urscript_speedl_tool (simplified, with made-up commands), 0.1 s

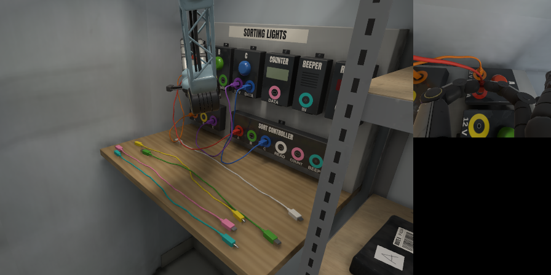R -53 199 1042, -18 -6 98, -1 -100 -6, 7, tips 0 -17 156, 30 127 154, 0 13 160, -30 126 155. Camera 447, 1 40 92, 100 -3 0

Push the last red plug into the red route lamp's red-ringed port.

speedl(in_tool([-0.012, -0.005, 0.007, 0.00, 0.00, 0.00]), a=5)
rq_move(255)
set_thumb([0.000, 0.000, 0.000])
set_index([0.000, 0.000, 0.000])
set_middle([0.000, 0.000, 0.000])
set_ring([0.000, 0.000, 0.000])
